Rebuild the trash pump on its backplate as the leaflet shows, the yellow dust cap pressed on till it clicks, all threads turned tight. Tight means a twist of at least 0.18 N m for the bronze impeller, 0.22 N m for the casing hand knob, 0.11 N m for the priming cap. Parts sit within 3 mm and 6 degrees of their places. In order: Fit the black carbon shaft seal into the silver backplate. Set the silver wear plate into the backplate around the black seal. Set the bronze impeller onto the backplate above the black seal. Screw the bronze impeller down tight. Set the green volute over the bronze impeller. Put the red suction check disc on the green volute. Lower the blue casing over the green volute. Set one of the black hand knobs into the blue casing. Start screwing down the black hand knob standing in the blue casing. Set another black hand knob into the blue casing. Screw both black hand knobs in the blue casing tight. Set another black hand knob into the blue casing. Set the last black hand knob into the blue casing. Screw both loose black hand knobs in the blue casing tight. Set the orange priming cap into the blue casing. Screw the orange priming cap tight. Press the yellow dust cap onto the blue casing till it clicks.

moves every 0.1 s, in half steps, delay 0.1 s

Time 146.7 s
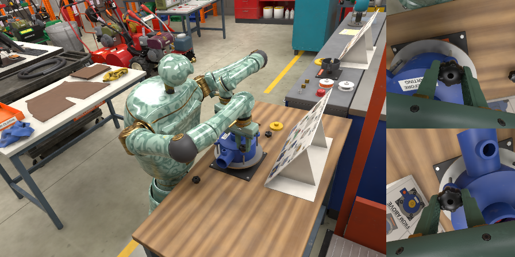C535 R530681466500600500422500563032e478633416 L518683510500600500584500554032e560629569

hold
R498498499500506500516 L500498500498504499516
hold
hold
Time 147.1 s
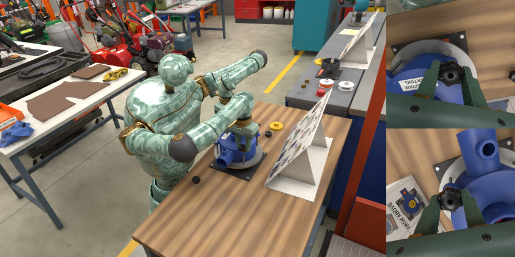C535 R530681466500600500423500564046e478633416 L518683510500600500584500554048e560629569

hold
R500488500 L499486502
R500468500 L499464502
R496458496499488497500 L498454499498480499500
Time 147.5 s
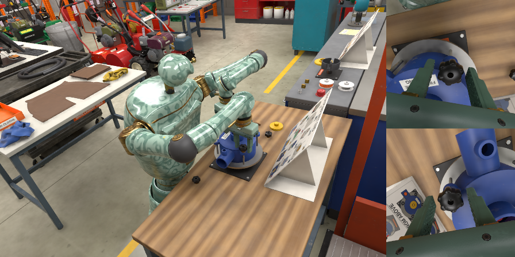C535 R530679465500600500424500565048e477631416 L518681510500600500585500553048e559627570

R486466484497464492500 L499458497494444495500
R478480471494440486503 L504468496487418494503
R476494463489424481500 L508474493485410495500
R476500463484414479503 L510480494483408498500
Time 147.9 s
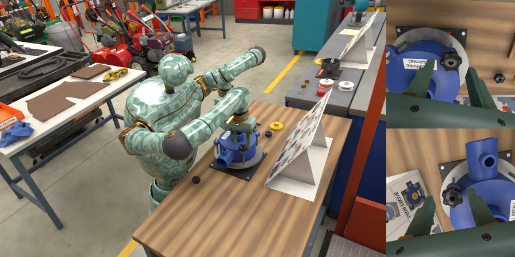C535 R527673461508600498408508539051e470628411 L519673509504600494556502583051e558624572

R478504464480412481500 L511482492482408500500
R479504465478412482500 L513484491481408502503
R478504467473414482500 L513484491479408503500
R478504467468414484505 L515486492478408505500
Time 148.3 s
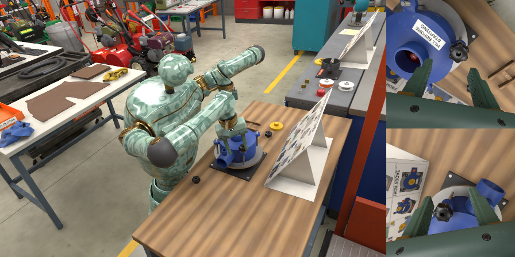C535 R523674454525597494406523475054e459627403 L522669507510599486493515599054e558624574

R478504467465416485500 L515488492476410508500
R478504464462416486500 L515490492475410510503
R476504463460418487500 L516490490472410511500
R473504464461428489500 L518490491471412513500
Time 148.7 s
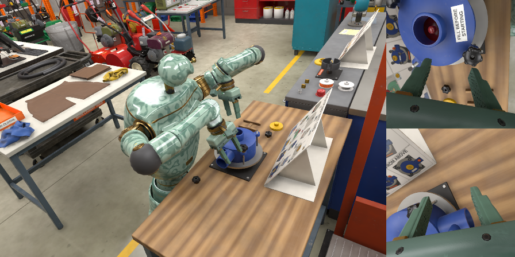C535 R518675447541590489441517421059e447627397 L525667505516596478434527570057e558626576

R476502468466442492500 L519490494471412514500
R483502476476462495500 L519490494470412516503
L520490492469414518500
R496500498496496498500 L521488493467416522500
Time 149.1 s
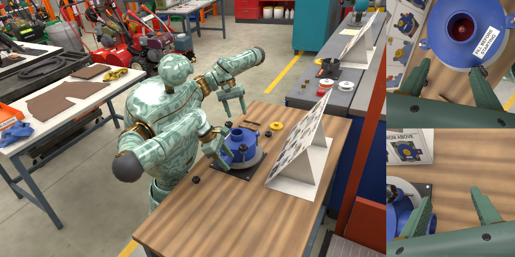C535 R514676441551585487474500403059e438628394 L529665503523593469404527511060e559628577

L523486494464416522500
L521486495467424522500
R500498500 L515486496471438517500
L510488498480458513500
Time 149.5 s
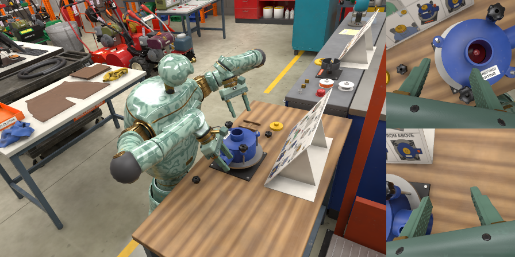C535 R514676441551585487475500403059e438628394 L534662502527588462412507453060e560632579

L504494500490480506500
hold
hold
hold
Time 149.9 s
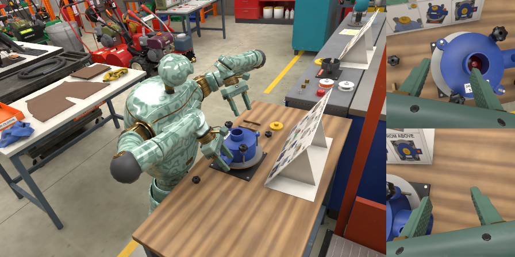C535 R514676441551585487475500403059e438628394 L535661502529587460419500441060e560632580

hold
hold
L497498501
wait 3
B500496500
B498486499
B496473499
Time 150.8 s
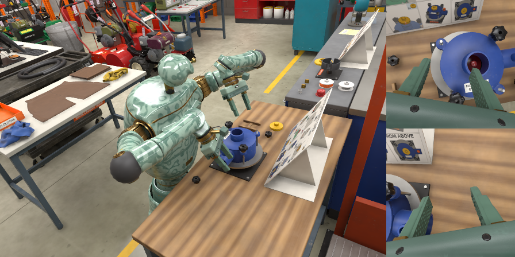C535 R513676439551585486475500403059e437628392 L534661501529587460419500441060e559632578

B495462498
B495459498
B496464498
R501500503 B497476499
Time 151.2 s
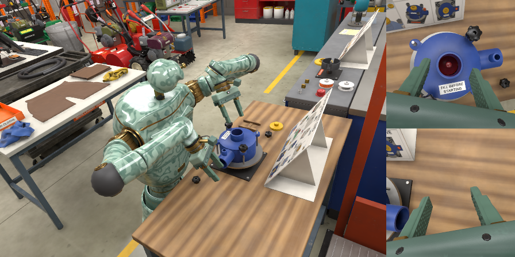C535 R502676426551585486474500403059e426628380 L523661487529587460419500441060e549632565

hold
hold
hold
hold
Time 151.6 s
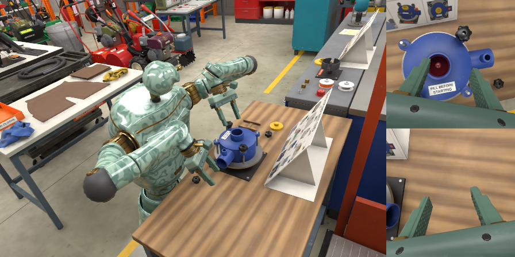C535 R501676425551585486474500403059e424628378 L522661486529587460419500441060e547632563

hold
hold
hold
hold
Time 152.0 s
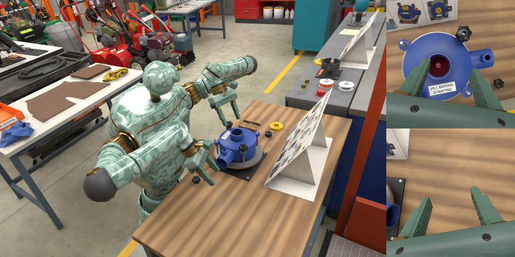C535 R500676425551585486474500403059e424628378 L521661485529587460419500442060e548632563

hold
R488512516491478509500 L520504519504500502500
R477524533483454521497 L543512539507500504497
R472532547477432529500 L564524561510498503500
